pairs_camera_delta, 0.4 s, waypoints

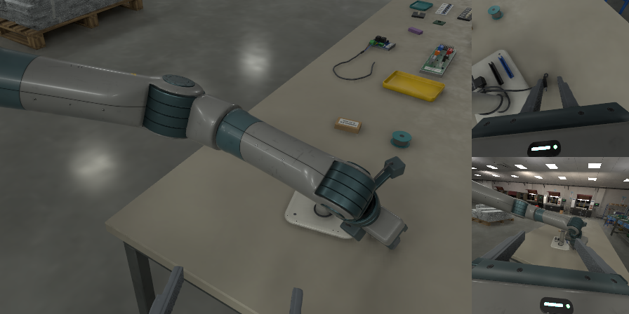R -1 154 508, 20 -53 82, 98 14 -15, 128. L 287 152 866, 48 40 78, 62 47 -62, 36. Camera 1465, 0 -80 -60

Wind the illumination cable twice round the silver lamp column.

R: position x=+0 y=+0 z=+0 rotation rx=+0.0 ry=+0.0 rz=+0.0 | L: position x=-5 y=-12 z=-14 rotation rx=-0.1 ry=+0.0 rz=+0.0
